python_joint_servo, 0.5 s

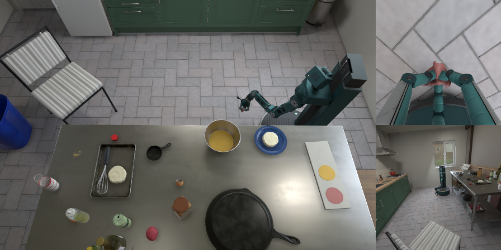R joints 45 13 82 38 -83 107, 409 -232 172, 0 0 -100, -89 -46 0, 5, tips 0 -11 151, 7 4 149, -11 6 148. Torso joints 104. Base. Camera 727 1158 2306, 9 -47 -88, -99 -14 -2
arm.servo_j([0.782, 0.225, 1.437, 0.663, -1.440, 1.871])
arm.gripper.move(0.005)
arm.move_thumb(0.000, -0.011, 0.151)
arm.move_index(0.007, 0.004, 0.149)
arm.move_middle(-0.011, 0.006, 0.148)
torso.move(0.104)
base.move(0.000, 0.000, 0.000)

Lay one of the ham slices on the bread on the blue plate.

arm.gripper.move(0.000)
arm.move_thumb(0.000, 0.004, 0.143)
arm.move_index(-0.008, -0.005, 0.140)
arm.move_middle(0.000, 0.000, 0.141)
torso.move(0.156)
